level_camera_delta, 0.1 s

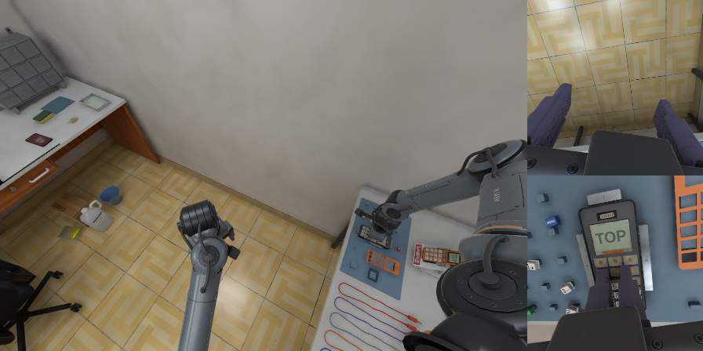R 463 897 333, 19 98 10, -44 17 -88, 12. L -141 656 201, 0 100 0, 74 0 68, 94. Base. Camera 1730, 0 82 58, 100 0 0

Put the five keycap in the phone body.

R498501499500500500497 B500500500
